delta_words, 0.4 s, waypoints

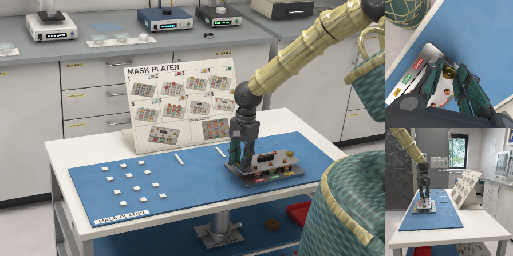R 205 894 1515, -1 100 0, -76 -1 65, 30. Camera 963, 3 46 89, 100 -6 0

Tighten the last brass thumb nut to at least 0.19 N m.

R right 0 ccw 49
